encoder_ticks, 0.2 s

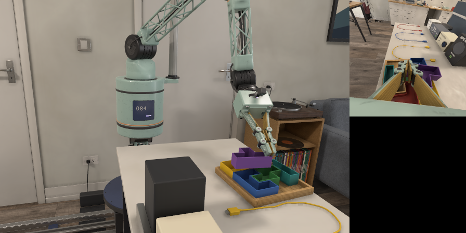R joints -30 54 116 43 -46 -10, 892 300 122, 80 -11 -59, -12 -99 1, 2. Torso joints 163. Camera 1596 -238 455, -93 27 -26, 27 96 3
1711,2662,3365,2533,1524,1940,2,163

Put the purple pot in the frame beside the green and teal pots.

1713,2671,3323,2484,1558,1929,0,163
